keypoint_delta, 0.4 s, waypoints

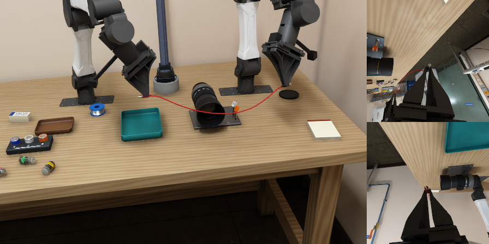R -129 473 1007, 61 79 -2, -13 13 98, 8. L 271 482 1057, -33 79 -52, 50 -32 -81, 7. Camera 1461, -2 49 87, 100 5 0

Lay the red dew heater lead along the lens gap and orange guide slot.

R508480561490510519494503510 L525474566493499504506498493
